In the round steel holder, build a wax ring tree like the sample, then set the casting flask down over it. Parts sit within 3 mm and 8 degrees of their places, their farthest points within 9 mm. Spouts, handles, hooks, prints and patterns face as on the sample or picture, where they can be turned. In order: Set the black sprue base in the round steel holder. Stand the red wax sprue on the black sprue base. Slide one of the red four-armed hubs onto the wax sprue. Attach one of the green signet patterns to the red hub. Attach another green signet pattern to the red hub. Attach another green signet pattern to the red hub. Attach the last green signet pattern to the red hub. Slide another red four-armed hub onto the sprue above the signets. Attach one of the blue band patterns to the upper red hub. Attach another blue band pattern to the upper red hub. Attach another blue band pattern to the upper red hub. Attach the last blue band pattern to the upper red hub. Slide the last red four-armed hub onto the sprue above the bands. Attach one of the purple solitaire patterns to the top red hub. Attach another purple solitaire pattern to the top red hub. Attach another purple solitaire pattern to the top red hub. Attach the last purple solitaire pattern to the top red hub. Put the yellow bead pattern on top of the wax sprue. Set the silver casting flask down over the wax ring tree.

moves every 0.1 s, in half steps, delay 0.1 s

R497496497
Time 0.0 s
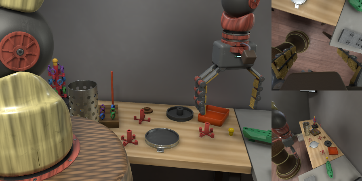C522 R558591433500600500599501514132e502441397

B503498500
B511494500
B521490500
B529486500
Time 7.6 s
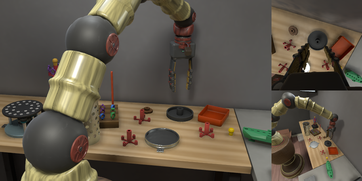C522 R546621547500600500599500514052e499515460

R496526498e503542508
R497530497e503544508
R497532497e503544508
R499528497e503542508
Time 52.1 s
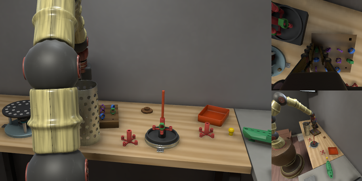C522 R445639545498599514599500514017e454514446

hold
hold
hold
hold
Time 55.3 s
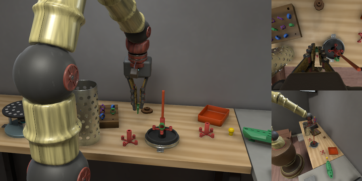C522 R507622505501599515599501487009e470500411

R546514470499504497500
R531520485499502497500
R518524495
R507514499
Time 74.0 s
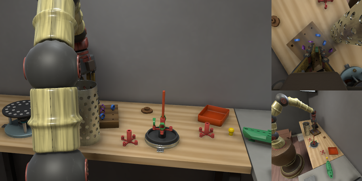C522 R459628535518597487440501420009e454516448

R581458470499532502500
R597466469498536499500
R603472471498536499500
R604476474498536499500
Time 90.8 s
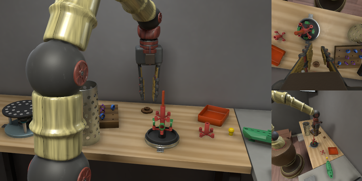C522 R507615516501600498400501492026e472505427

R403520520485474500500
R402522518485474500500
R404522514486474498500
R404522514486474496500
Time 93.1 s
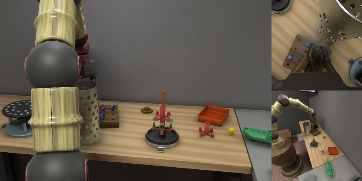C522 R456633526517595474415500447018e453518451

R502520496
R503526497
R503522497
R502512496
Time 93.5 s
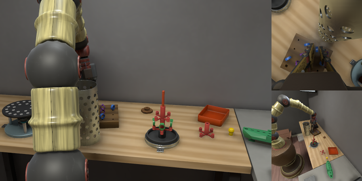C522 R457638526517595474415500447018e453520453

R501500498500500500500
hold
R501496498500500500482
hold
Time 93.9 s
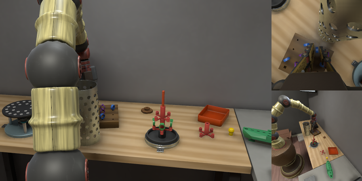C522 R457639526517595474415500447018e453520453

hold
hold
hold
hold
hold
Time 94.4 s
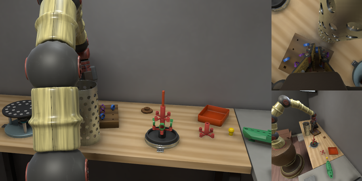C522 R457639526517595474415500447009e453520453

hold
hold
hold
R501484498
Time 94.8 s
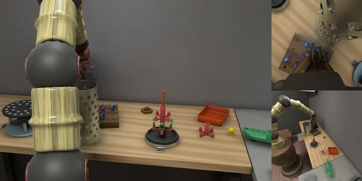C522 R457639526517595474415500447008e453520453

R501470498
R503456497
R511448496
R532442492
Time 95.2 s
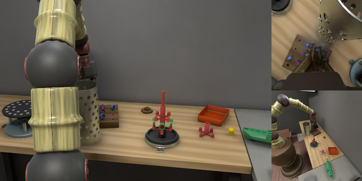C522 R457631526517595474415500447008e453517450

R555442485
R577448480499498502500
R591454477
R600464477498498499500
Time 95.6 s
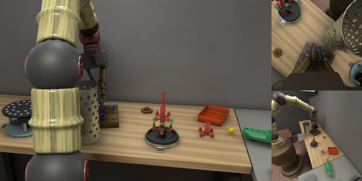C522 R472620522516595474416499446008e460512443

R600472477499496497500
R601478475
R601478475
R601480475499496497500
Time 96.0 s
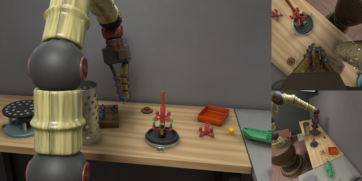C522 R494615517516595474417499445008e467510439

R602482473
R600484472501498498500
R600484472501498498500
R592486471
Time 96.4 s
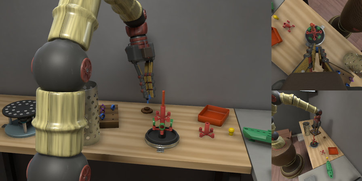C522 R517612512517595474418499443008e475509435

R581490470499498497500
R560498474
R537506477
R513514480
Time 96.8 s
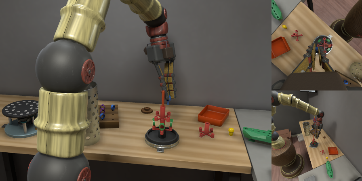C522 R531612506518595474418499442008e479509434

R497518481
R492512488
hold
hold
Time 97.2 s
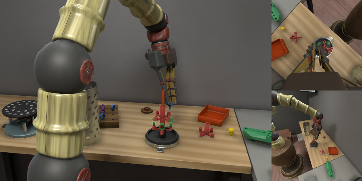C522 R530615504518595474418500442008e479509433

hold
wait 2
R497496497
R495496496
hold
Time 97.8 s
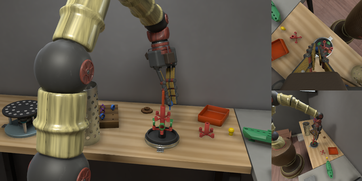C522 R530615504518595474418500442008e479509433

hold
hold
R497500497
R495502496
R495504496
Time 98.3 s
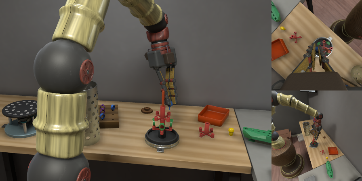C522 R530616504518595474418500442008e479509433

R497506497
R499508497
R499508497
R499510497
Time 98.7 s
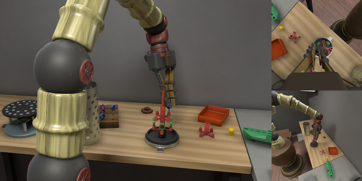C522 R530618503518595474418500442008e479509433

R499512497
R499514497
R497514497
R497510497
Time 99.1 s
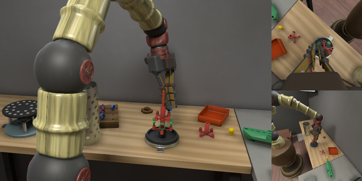C522 R530620504518595474418500442008e479510434

Re503496508
hold
hold
R497502497502500501510
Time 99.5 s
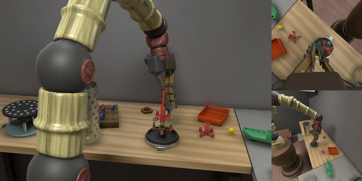C522 R530620504518595474418500442008e480509435

R499498497502500501505
R499496497
hold
hold
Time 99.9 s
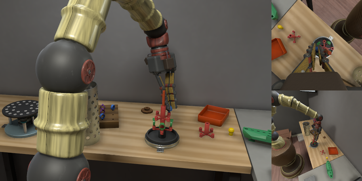C522 R530620504518595474418500442009e480509434

hold
hold
R496482500
R492468508500498500500
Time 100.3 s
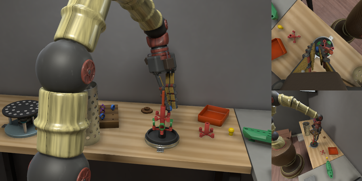C522 R530620504518595475418500442013e479509434

R489466515500496500500
R482474521500490500500
R462484522500482500500
R438494525500476500504
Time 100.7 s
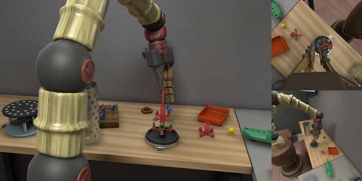C522 R527614508519595476422500438013e477508434

R422500527500470500500
R415504528500468500500
R414508530500466500500
R414510530500466500500
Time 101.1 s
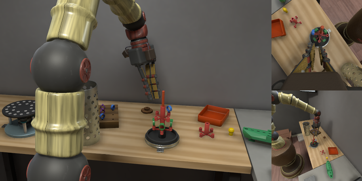C522 R510615514525595480438500422016e469507434

R413510527502466501500
R413512527501466503500
R413514527501466503500
R413516527500466500500
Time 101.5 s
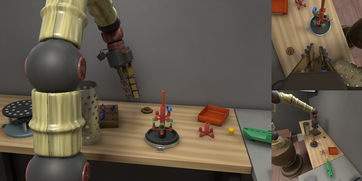C522 R491618521529595487460500408017e462508435

R414516525500466500500
R414516525501466503500
R415516524501466503500
R415518524501464503500
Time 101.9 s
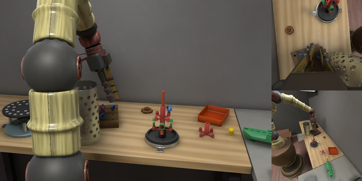C522 R472623527531595495485500401017e455509437

R414520521501464503500
R417520520502466501500
R422520518500470500500
R433522514499474502500
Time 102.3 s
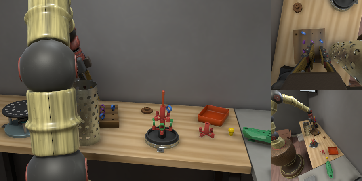C522 R454627532532595503512500401017e448511440

R455524508501480503500
R477524503501488503500
R494514499
R501504498
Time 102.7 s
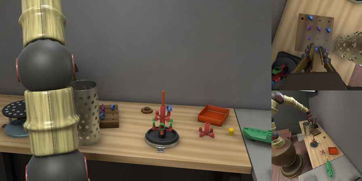C522 R444633534530595507524499403017e445513441

hold
hold
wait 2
R504498500
R507498499
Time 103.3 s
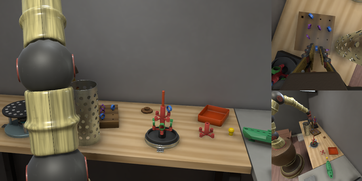C522 R444633534530595507524500403017e445513442

hold
hold
hold
R502508501500498500500
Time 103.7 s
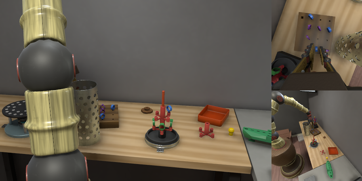C522 R445634534530595507524500403017e445513441

R504520502
R504526502
R503520499
R502510496
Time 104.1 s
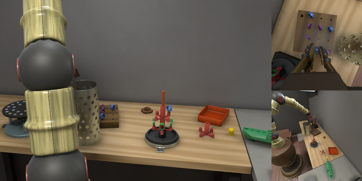C522 R445638535530595507525499403017e445515444

hold
hold
R503496499502500501483
hold
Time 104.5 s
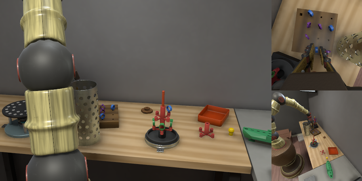C522 R445639535530595507525500403017e445515444

R503496499500500500500
hold
hold
hold
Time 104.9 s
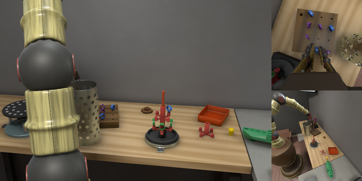C522 R445639535530595508525500403010e445515444

hold
hold
hold
hold
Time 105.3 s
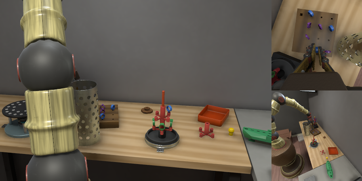C522 R445639535530595508525500403008e445515444

R501484498
R503472499
R508460497
R518456495
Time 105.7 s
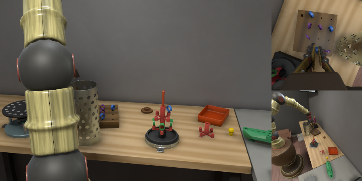C522 R445636535530595508525500403008e445513442

R542454490
R566458485
R583458480500492500500
R589458476498482499500
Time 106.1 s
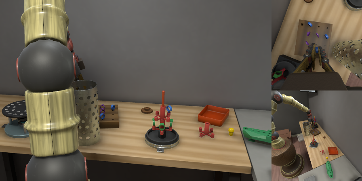C522 R455627533529595508526500403008e451508435

R594460472501478498500
R593466467501476498500
R591470462499476497500
R591474457499476497500
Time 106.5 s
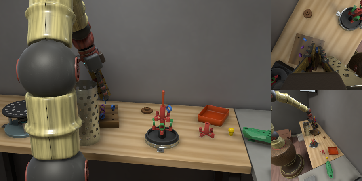C522 R475619526528595513542500409008e459503423

R591478453498476499500
R590478450500478500500
R589478452501486498500
R589480452
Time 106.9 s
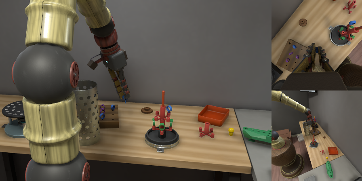C522 R495615516525595518557501418008e463499411

R586482455
R579486461498500499500
R562492469
R545502476
